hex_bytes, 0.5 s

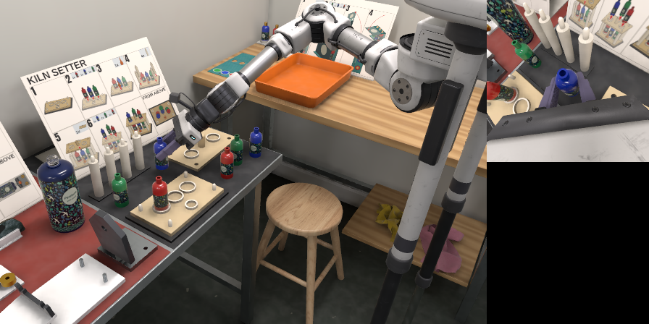R -206 682 1035, -74 65 -18, -23 0 97, 34. Camera 1564, 1 57 82, 100 -3 0

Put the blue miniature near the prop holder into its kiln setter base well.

8CD30E680A4380260BFFF
